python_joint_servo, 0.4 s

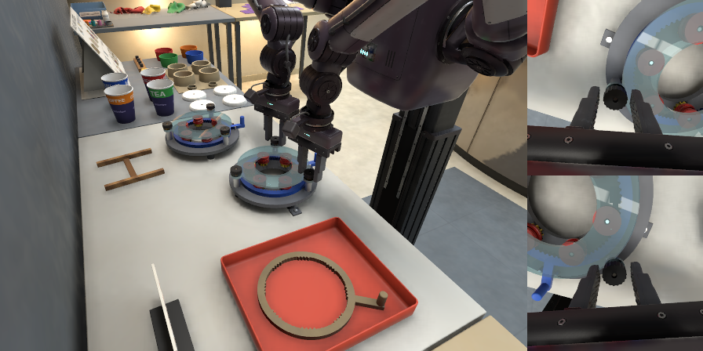R joints 108 30 -111 126 -72 6 159, 351 -88 83, -1 0 -100, 42 -91 0, 36. L joints 128 19 -131 128 -48 13 -152, 350 84 83, 0 0 -100, 30 -95 0, 36. Torso joints 717. Base. Camera 714 591 519, -35 -73 -59, -90 43 1
right.servo_j([1.886, 0.530, -1.934, 2.193, -1.251, 0.108, 2.773])
right.gripper.move(0.036)
left.servo_j([2.238, 0.332, -2.290, 2.233, -0.841, 0.235, -2.649])
left.gripper.move(0.036)
torso.move(0.717)
base.move(0.000, 0.000, 0.000)

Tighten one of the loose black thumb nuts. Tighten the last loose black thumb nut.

right.servo_j([1.966, 0.501, -2.013, 2.201, -1.176, 0.141, 1.913])
left.servo_j([2.152, 0.395, -2.199, 2.224, -0.958, 0.208, -1.804])
torso.move(0.716)
